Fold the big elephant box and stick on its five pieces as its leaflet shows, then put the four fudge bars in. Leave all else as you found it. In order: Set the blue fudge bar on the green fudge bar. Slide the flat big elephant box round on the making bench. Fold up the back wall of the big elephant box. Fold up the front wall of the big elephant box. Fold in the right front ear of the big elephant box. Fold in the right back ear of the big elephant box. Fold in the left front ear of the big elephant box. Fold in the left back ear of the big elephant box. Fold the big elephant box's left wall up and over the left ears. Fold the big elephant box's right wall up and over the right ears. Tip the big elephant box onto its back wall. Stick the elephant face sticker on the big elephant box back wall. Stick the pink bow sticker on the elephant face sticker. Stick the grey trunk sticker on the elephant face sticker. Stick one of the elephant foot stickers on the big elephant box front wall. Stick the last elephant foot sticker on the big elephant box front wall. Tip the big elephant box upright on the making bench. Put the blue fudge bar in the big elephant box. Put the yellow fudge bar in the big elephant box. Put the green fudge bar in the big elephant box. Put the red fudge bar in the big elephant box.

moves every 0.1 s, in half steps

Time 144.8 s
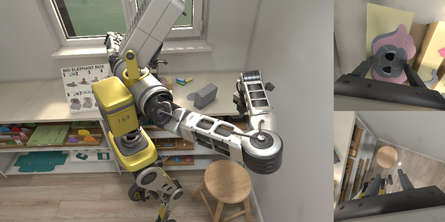C542 R569655400518598511553500415046e546604323 L463715569500600500491500400086e411622537

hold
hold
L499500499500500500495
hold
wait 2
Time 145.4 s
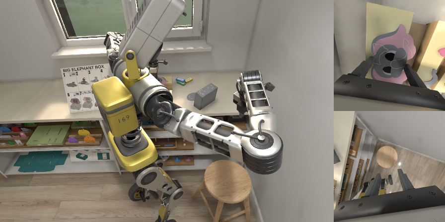C542 R569655400518598511553500415046e546604323 L463715569500600500491500400086e411622537

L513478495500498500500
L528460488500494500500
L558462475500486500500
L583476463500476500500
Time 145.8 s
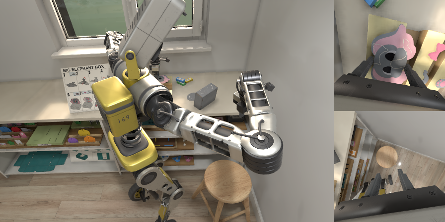C542 R569655400518598511553500415046e546604323 L469710566501600500496500400086e412621538

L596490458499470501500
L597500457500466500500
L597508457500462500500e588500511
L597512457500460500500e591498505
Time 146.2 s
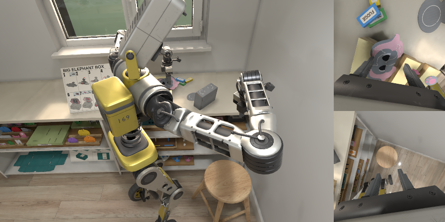C542 R569655400518598511553500415046e546604323 L487709558500600500517500401081e428621541

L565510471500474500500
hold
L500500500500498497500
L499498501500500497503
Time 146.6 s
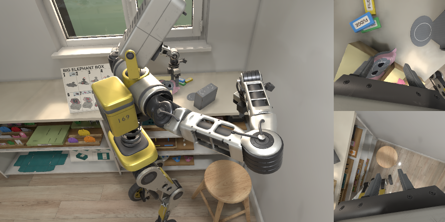C542 R569655400518598511553500415046e546603323 L498710554499600500532500405081e436621541

L500500500500500500503
hold
L500500500500500500510
L499494499507500498500
